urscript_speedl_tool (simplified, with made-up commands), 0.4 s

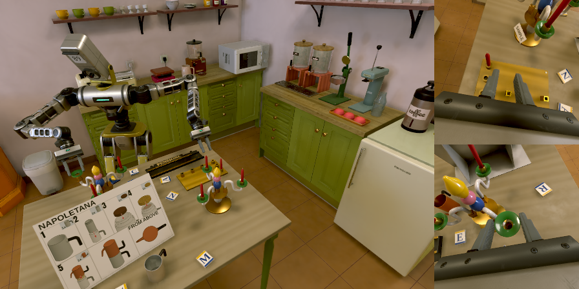R -705 735 916, 38 70 -60, -85 1 -53, 49. L -83 768 1122, 34 71 -61, -87 0 -49, 30. Base. Camera 914, -2 55 84, 100 3 0

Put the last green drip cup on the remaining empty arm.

right: speedl(in_tool([0.000, 0.000, 0.000, 0.00, 0.00, 0.00]), a=5)
right: rq_move(164)
left: speedl(in_tool([-0.028, -0.106, 0.079, 0.08, 0.02, -0.08]), a=5)
left: rq_move(185)
set_base([0.000, 0.000, 0.000])
